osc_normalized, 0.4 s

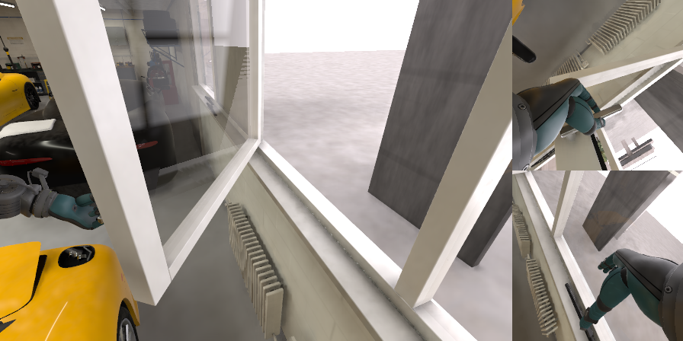R 315 -427 1721, 0 0 -100, 100 0 0, 96, tips 15 -12 123, 21 106 124, 4 106 125, -13 107 122. L 462 619 1542, 74 -65 18, -17 7 98, 3, tips 17 -36 123, 15 -63 126, 7 -45 63, -10 -43 56. Base. Head 34 29. Camera 235 51 1915, 72 49 -49, 56 -83 0

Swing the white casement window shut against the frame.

[0.000, 0.000, 0.000, 0.000, 0.000, 0.000, -1.00, 0.000, 0.000, 0.000, 0.000, 0.000, 0.000, 0.000, 0.000, 0.000, 0.000, 0.000, 0.000, 0.016, -0.053, -0.014, -0.010, 0.043, 0.010, 1.00, 0.000, 0.000, 0.000, 0.000, 0.000, 0.000, 0.000, 0.000, 0.000, 0.000, 0.000, 0.000, 0.000, 0.000, 0.000, 0.000, 0.000]
